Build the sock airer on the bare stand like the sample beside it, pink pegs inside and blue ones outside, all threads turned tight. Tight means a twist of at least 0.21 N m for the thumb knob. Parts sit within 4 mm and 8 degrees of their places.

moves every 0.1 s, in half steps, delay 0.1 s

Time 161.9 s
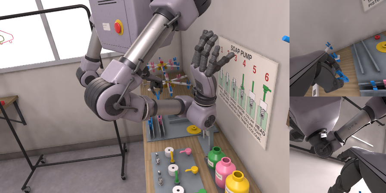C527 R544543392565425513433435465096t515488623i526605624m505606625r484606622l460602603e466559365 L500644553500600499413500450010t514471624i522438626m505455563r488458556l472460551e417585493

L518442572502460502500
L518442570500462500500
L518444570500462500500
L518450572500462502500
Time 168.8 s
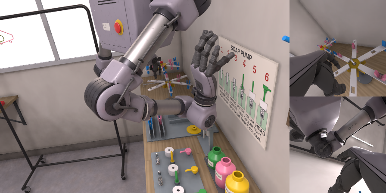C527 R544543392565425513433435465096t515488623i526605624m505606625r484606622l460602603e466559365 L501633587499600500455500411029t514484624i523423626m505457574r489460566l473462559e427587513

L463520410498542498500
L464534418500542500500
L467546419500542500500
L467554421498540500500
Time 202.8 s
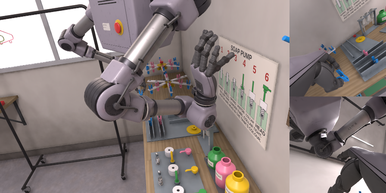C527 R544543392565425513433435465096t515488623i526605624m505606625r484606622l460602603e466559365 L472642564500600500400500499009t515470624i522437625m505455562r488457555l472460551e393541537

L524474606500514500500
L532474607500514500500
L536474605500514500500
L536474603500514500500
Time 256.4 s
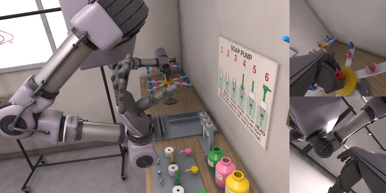C527 R495543352565425487424435493096t515488623i526605624m505606625r484606622l460602603e414559358 L522641596500600501482501402027t515475625i522433626m505432625r488457555l472460551e448580527

L500496504498444500500t500503500i500497500m500497500
L500498504500428500500t500506500i501492500m500492500r500502503l500501503
L502498500502420500500t500506499i501493499m500494500r500503506l500501504
L502498500500424500500t500503499m500497500r500502507l500501504
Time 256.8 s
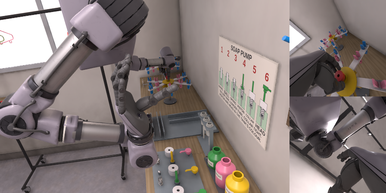C527 R495543352565425487424435493096t515488623i526605624m505606625r484606622l460602603e413559358 L522641597501600500529500404039t515480624i523426626m505426625r488459558l473461553e462582524

L497498506500452502500t500501500i500499500r500501506l500501505
L489500513500480502500r500501505
L489502511i500501500l500501503
L495500507r500500502
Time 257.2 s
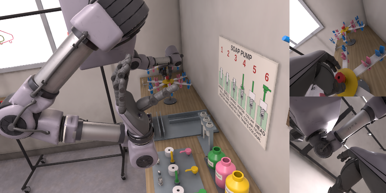C527 R495543352565425487424435493096t515488623i526605624m505606625r484606622l460602603e414559358 L520641599501600500549499413043t515483625i523426625m505426625r489460566l473462559e469580525

Ll500500501
Lt500496500l500500501
hold
Lt500495499
Lt500494499
hold
L494500503t500494499
L480500504t500493499
L463502508
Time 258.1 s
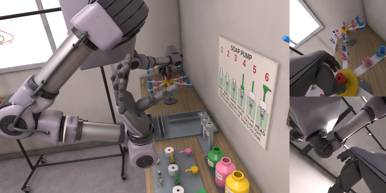C527 R496543352565425487424435493096t515488623i526605624m505606625r484606622l460602603e414559358 L520641599501600500549499413044t516484624i523426625m505426625r489460566l473462560e468580525

L460500523t499491499
L468500536t499488499
L495498543
L517498540t504490499
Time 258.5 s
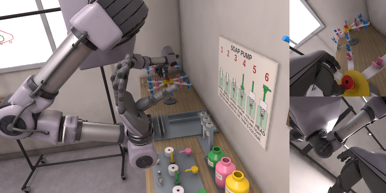C527 R495543352565425487424435493096t515488623i526605624m505606625r484606622l460602603e414559358 L513641603500600500549500413039t512480624i523426625m505426625r489460566l473462560e464579528

L535498524t504495500
L541500505t502502501
L534502484t501506501
L525500469t500509501
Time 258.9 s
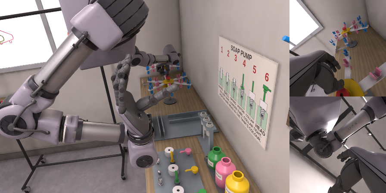C527 R495543353565425487424435493096t515488623i526605624m505606625r484606622l460602603e414559358 L520641607500600500549500413031t516472623i523426625m505426625r489460566l473462560e474577528

L505504459t499511501
L485506457t496513501
L464506470t494512501
L452506487t492509500
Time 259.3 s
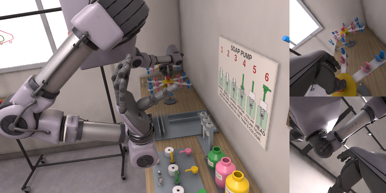C527 R496543352565425487424435493096t515488623i526605624m505606625r484606622l460602603e414559358 L520641600501600500549500413045t519486625i523426625m505426625r489460566l473462560e469580525

L455502515t492501500
L472500533t495496500
L492498539t498492500
L513498539t502488500
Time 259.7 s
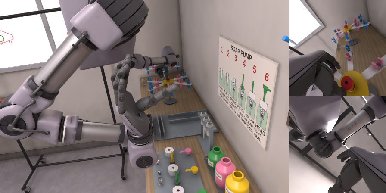C527 R495543352565425487424435493096t515488623i526605624m505606625r484606622l460602603e414559358 L514641603500600500549500413052t509493624i523426625m505426625r489460566l473462560e465579528

L531496527t506487500
L546496511t508488500
L545500485t508496500
L530504466t507502501
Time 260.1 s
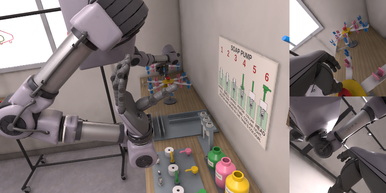C527 R495543353565425487424435493096t515488623i526605624m505606625r484606622l460602603e414559358 L520641607500600500548500412030t513471623i523426625m505426625r489460566l473462560e474577528

L505504457t505507502
L485506457t502511502
L466508468t497514502
L454508485t495515502
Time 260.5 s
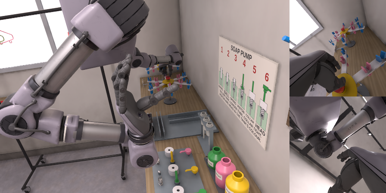C527 R496543353565425487424435493096t515488623i526605624m505606625r484606622l460602603e414559358 L521640601501600501548500413031t526472623i523426625m505426625r489460566l473462560e469580525

L451508508t490512501
L459506527t489501500
L484502540t492491500
L507500543t493482500
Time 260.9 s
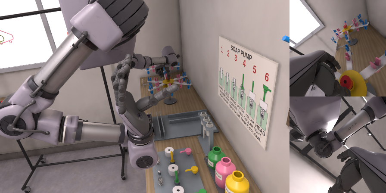C527 R495543352565425487424435493096t515488623i526605624m505606625r484606622l460602603e414559357 L514642602501600499549499413059t514500624i523426625m505426625r489460566l473462560e465579528

L528496533t501477500
L542494517t508475500
L547496493t516480500
L537500468t513493500
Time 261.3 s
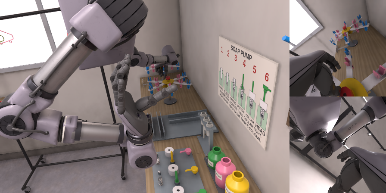C527 R495543353565425487424435493096t515488623i526605624m505606625r484606622l460602603e414559358 L519641608500600500548500412032t507473622i523426625m505426625r489460566l473462560e474577528

L507506457t507501501
L485506459t504508502
L469506471t499514504
L456508483t495520504
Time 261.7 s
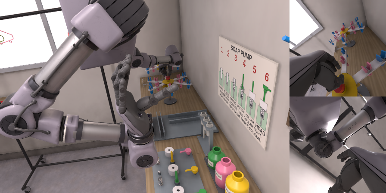C527 R496543353565425487424435493096t515488623i526605624m505606625r484606622l460602603e414559358 L521640602501600501548500412021t526462620i523426625m505426625r489460566l473462560e469580526

L454510499t490523505
L457512513t484524504
L474514521t479523503
L494514521t477520501
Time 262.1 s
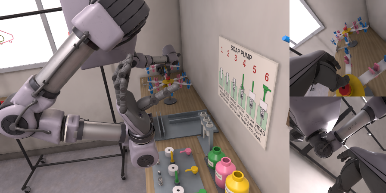C527 R496543353565425487424435493096t515488623i526605624m505606625r484606622l460602603e414559358 L515640605501600501550500413034t530475624i523426625m505426625r489460566l473462560e466578528

L525510511t483519500
L540508497t486515499
L540506477
L532506460
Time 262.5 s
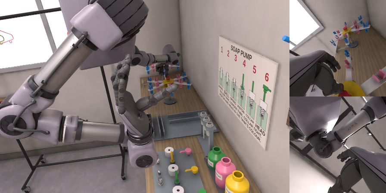C527 R495543353565425487424435493096t515488623i526605624m505606625r484606622l460602603e414559358 L518641608500600500549500413036t507477624i523426625m505426625r489460566l473462560e474577528

L512508448t496520500
L498510444t496527501
L498510448t496536502
L509512453t496543502
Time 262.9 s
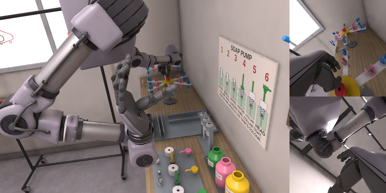C527 R495543353565425487424435493096t515488623i526605624m505606625r484606622l460602603e414559358 L519640603500600502549502413019t514460620i523426625m505426625r489460566l473462560e470580526

L513514458t494550502
L514512464t492555503
Lt494548501
Lt500529499
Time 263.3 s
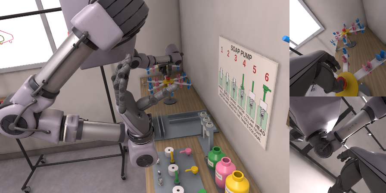C527 R495543353565425487424435493096t515488623i526605624m505606625r484606622l460602603e414559358 L521640598501600500549500413055t510496624i523426625m505426625r489460566l473462560e470581524

Lt504485501
Lt505473502
Lt504476501
Lt502487500
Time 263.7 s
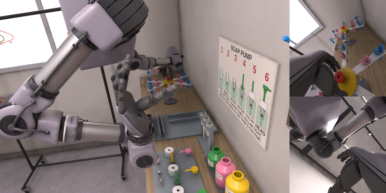C527 R495543352565425487424435493096t515488623i526605624m505606625r484606622l460602603e414559358 L521642597500600500548500413045t514486624i523426625m505426625r489460566l473462560e470581524

hold
hold
L479500508
L460500517
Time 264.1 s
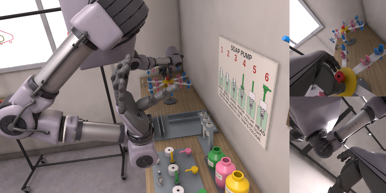C527 R495543352565425487424435493096t515488623i526605624m505606625r484606622l460602603e414559358 L521642597500600500548500413040t515481624i523426625m505426625r489460566l473462560e468581524

L455500529
L468500538t500494500
L493498543t502491500
L517496540t504490500
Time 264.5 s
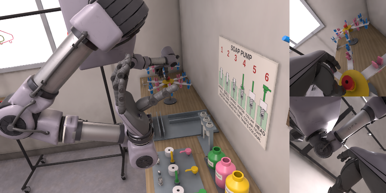C527 R495543352565425487424435493096t515488623i526605624m505606625r484606622l460602603e414559358 L513642603500600499548500412046t511487624i523426625m505426625r489460566l473462560e465579528

L537496526t505491499
L547498507t506496500
L540502483t504500500
L524502467t502504501
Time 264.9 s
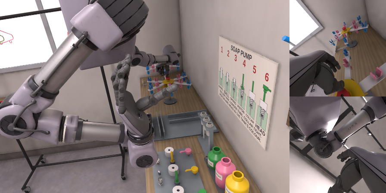C527 R495543352565425487424435493096t515488623i526605624m505606625r484606622l460602603e414559358 L520641607500600500548500412033t516474623i523426625m505426625r489460566l473462560e474577528

L503502459t500506501
L485504459t498510501
L468506469t494512501
L454508487t490512501
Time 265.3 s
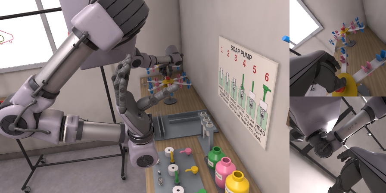C527 R496543353565425487424435493096t515488623i526605624m505606625r484606622l460602603e414559358 L521641601501600501549500413034t526475624i523426625m505426625r489460566l473462560e469580525

L451508510t486507500
L463504530t488497500
L491498543t494490500
L513496541t499488500
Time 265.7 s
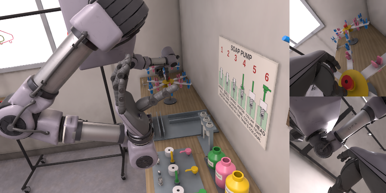C527 R495543352565425487424435493096t515488623i526605624m505606625r484606622l460602603e414559358 L513642603500600500549500413052t510493624i523426625m505426625r489460566l473462560e465579528

L533496528t504486500
L546496511t507487500
L547498489t513491500
L541500473t514500501
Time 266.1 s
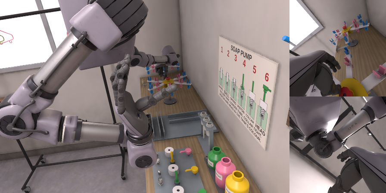C527 R495543353565426487424435493096t515488623i526605624m505606625r484606622l460602603e414559358 L518642607500600500548500412031t506472622i523426625m505426625r489460566l473462560e473577528

L531504472t507507502
L526506479t504512503
L505504469t501514503
L479500458t499507501
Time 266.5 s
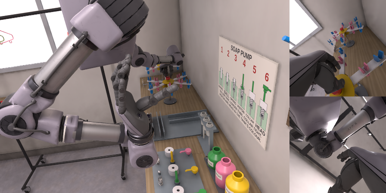C527 R495543352565425487424435493096t515488623i526605624m505606625r484606622l460602603e414559358 L525642602500600500548500412036t518477624i523426625m505426625r489460566l473462560e476579525

L474500467t497502500
hold
hold
hold
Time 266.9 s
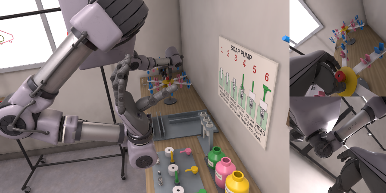C527 R495543352565425487424435493096t515488623i526605624m505606625r484606622l460602603e414559358 L521642597500600500548500413040t516481625i523426625m505426625r489460566l473462560e470581524

hold
hold
L479500508
L458498519
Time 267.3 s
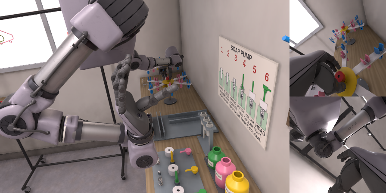C527 R495543352565425487424435493096t515488623i526605624m505606625r484606622l460602603e414559358 L521642597500600500548500413040t516481625i523426625m505426625r489460566l473462560e468581524

L455498529
L470498538t498493499
L491498543t500488499
L513496543t503485499
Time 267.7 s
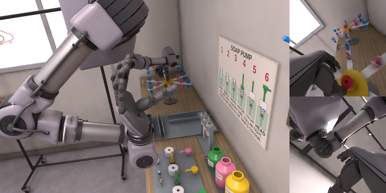C527 R495543352565425487424435493096t515488623i526605624m505606625r484606622l460602603e414559358 L514642602500600499548499412053t511494624i523426625m505426625r489460566l473462560e465579528

L530494533t506479499
L541492521t512473499
L543490505t519470499
L539490489t524469499
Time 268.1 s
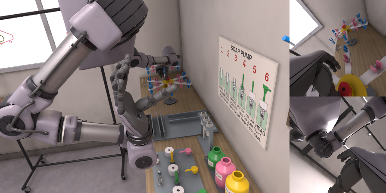C527 R495543352566426487425435493096t515488623i526605624m505606625r484606622l460602603e414559357 L517643604499600498547499412051t496492621i523426625m505426625r489460566l473462560e472578527

L526488481t528470499
L512488479t529473498
L495490491t528479497
L485492506t524484496
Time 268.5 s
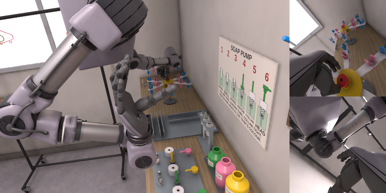C527 R495543352565425487424435493096t515488623i526605624m505606625r484606622l460602603e414559358 L517643598499600499547500412033t508473623i523426625m505426625r489460566l473462560e466581525

L483492526t519487497
L487492544t515488497
L504492552t512487497
L520490548t507495498
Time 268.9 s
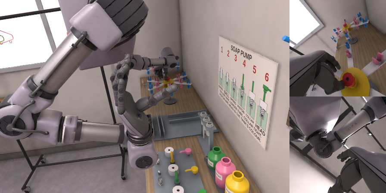C527 R495543352565425487424435493096t515488623i526605624m505606625r484606622l460602603e414559358 L513642603500600500548500412026t524467622i523426625m505426625r489460566l473462560e465579528

L512492531t493511502
L499488526t490516503
L523484522t489514503
L555488506
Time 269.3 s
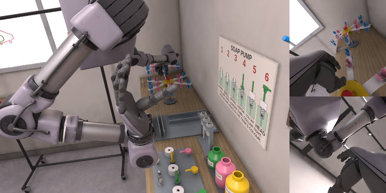C527 R495543352565425487424435493096t515488623i526605624m505606625r484606622l460602603e414559358 L515640610500600500548500413035t520476624i523426625m505426625r489460566l473462560e471576530

L563494473
L544500447
L503512435
L473522443
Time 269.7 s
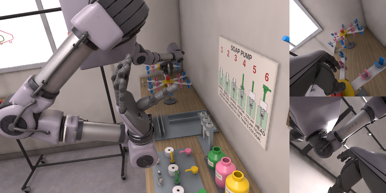C527 R495543352565425487424435493096t515488623i526605624m505606625r484606622l460602603e414559358 L525639603500600500548500413039t515480625i523426625m505426625r489460566l473462560e476578525

L470518465
L486508487
hold
hold
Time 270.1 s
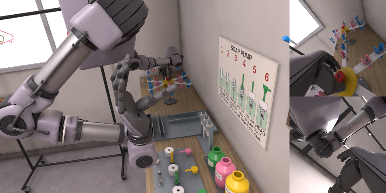C527 R495543352565425487424435493096t515488623i526605624m505606625r484606622l460602603e414559358 L521642597500600500548500413040t515481625i523426625m505426625r489460566l473462560e470581524

hold
hold
L479498508
L460498519
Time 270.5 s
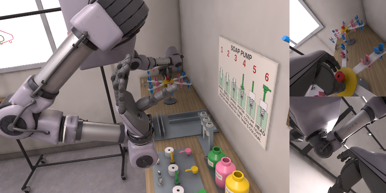C527 R495543352565425487424435493096t515488623i526605624m505606625r484606622l460602603e414559358 L521642597500600500548500413040t515481625i523426625m505426625r489460566l473462560e468581524

L457500529
L468498538
L487498544t499486499
L503498546t500478499
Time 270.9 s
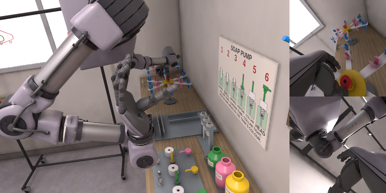C527 R496543352565425487424435494096t515488623i526605624m505606625r484606622l460602603e414559358 L515642602501600499548499412060t515501624i523426625m505426625r489460566l473462560e465579528

L522496536t502470499
L531494527t508464498
L529492511t514460497
L526490495t519457496
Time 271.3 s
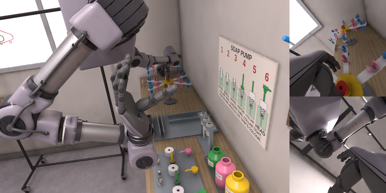C527 R495543352565425487424435494096t515488623i526605624m505606625r484606622l460602603e414559358 L519643604500600498548498412060t500501622i523426625m505426625r489460566l473462560e473578527

L510490485t522457495
L492490483t521460493
L475490495t518465492
L467490510t515470492
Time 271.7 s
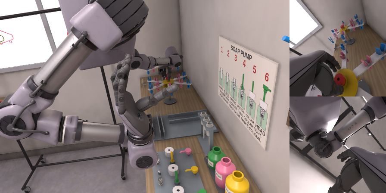C527 R495543352565425487424435494096t515488623i526605624m505606625r484606622l460602603e414559358 L519643598500600499548499412039t513480624i523426625m505426625r489460566l473462560e468581525

L463490530
L467492548t507472492
L483492558
L499492561
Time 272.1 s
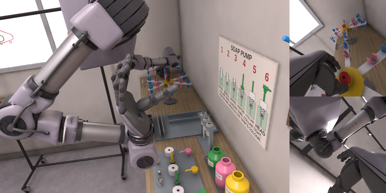C527 R496543351565425487424435494096t515488623i526605624m505606625r484606622l460602603e414559358 L516643600501600498547498412052t521493625i523426625m505426625r489460566l473462560e465579527

L516492551t505457491
L527490539t507453491
L527490521
L523490503t517453491
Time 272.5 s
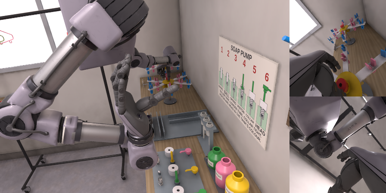C527 R495543352565425487424435494096t515488623i526605624m505606625r484606622l460602603e414559358 L520643603500600497547497412055t506496623i523426625m505426625r489460566l473462560e473578527

L505490491t518455491
L480494482
L465502478t498502501
L465502490t494522508
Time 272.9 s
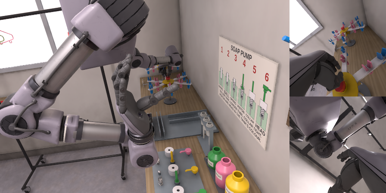C527 R495543352565425487424435493096t515488623i526605624m505606625r484606622l460602603e414559358 L519642600500600500549500413010t524450614i523426625m505426625r489460566l473462560e468580525

L465502512t491531510
L470506522t490532508
L476500515t490530505
L480492498t493524502
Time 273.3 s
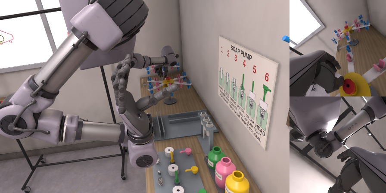C527 R495543353565425487424435493096t515488623i526605624m505606625r484606622l460602603e414559358 L513641604500600500549500413034t516475624i523426625m505426625r489460566l473462560e462579528

L497488470t498510500
L521490453t502495499
L548506464t503489499
L560518493t503491500
